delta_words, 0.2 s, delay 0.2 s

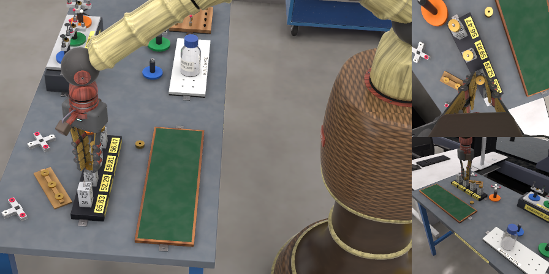R -229 1140 1186, 0 100 1, 91 0 -42, 21. Camera 1231, 3 66 75, 100 -4 0

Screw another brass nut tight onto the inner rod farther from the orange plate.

R down 1 cw 39 open 15
